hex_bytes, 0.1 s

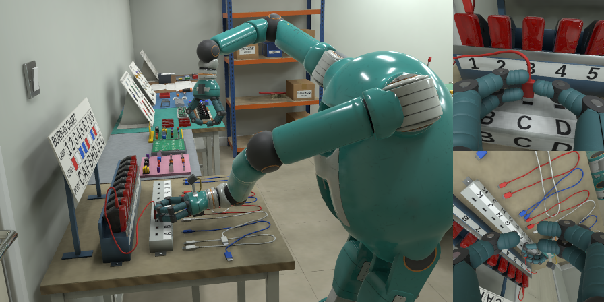R -81 347 1447, -8 98 -16, 92 1 -39, 19, tips 0 -18 129, 12 17 131, -12 18 131. L -218 522 1193, -97 10 -23, -23 1 97, 7, tips 0 13 131, 12 -8 133, -12 -13 132. Base. Camera 587, -1 29 96, 100 4 0

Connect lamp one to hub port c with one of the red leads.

800800800800800800D998008008008008008008008008007F87FF7FE800800800FFF800800800800800800800800800800800800
